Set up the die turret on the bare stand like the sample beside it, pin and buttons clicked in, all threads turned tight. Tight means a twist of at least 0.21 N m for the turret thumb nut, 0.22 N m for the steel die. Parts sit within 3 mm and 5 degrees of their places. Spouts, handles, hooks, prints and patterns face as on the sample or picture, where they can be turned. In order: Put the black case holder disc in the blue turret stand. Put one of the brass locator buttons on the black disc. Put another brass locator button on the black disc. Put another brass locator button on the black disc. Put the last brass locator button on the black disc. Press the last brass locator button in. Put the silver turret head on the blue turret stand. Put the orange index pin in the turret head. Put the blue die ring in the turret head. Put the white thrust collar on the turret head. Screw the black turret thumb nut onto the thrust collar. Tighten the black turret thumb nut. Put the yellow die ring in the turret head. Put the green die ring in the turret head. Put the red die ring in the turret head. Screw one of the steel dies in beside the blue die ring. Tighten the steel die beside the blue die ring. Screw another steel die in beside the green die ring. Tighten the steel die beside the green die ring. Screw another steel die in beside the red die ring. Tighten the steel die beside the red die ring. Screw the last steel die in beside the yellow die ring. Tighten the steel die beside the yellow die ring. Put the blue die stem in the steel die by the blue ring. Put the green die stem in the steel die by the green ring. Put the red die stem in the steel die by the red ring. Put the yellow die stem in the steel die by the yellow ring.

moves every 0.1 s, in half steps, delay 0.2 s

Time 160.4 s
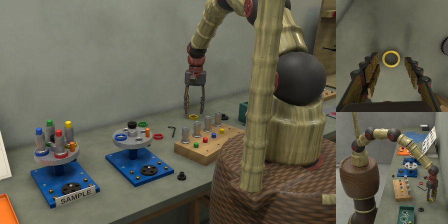C522 R531644618500600499598500482053e552513535

hold
hold
R500496496
R497496495
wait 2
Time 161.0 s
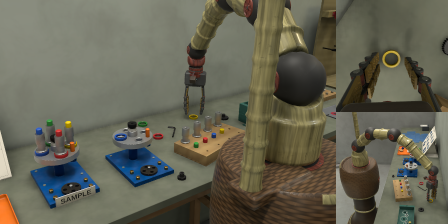C522 R530644618500600499598500482053e552513535

hold
R501506497
R501516497
R501522497
R499518498
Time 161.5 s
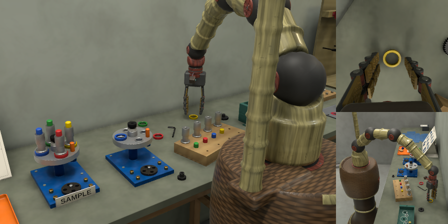C522 R530644618500600500598500482053e552513535

R499508498
hold
R501496497
hold
